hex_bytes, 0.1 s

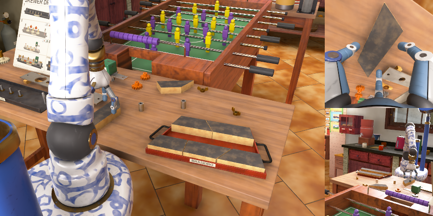R -229 577 929, 0 100 -1, -84 1 54, 97, tips 0 -57 147, 49 28 146, -49 29 147. Base. Camera 627, -1 54 84, 100 1 0

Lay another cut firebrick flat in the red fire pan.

7F78028448008008005818008198007DE7E88008207EF7FF800800800
